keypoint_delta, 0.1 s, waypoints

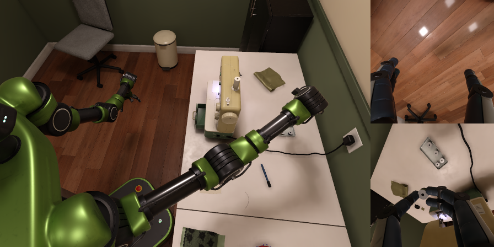R 422 715 518, -1 95 32, -67 23 -71, 12, tips 0 -33 146, 12 -3 138, -12 -6 136. L -459 1154 894, 0 100 0, -78 0 -63, 126, tips 0 75 145, 12 -74 147, -12 -74 147. Camera 1690, -4 85 53, 100 4 0

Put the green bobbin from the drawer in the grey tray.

R499526499494502493509497510t500507499i500493495m500500500 L500526500
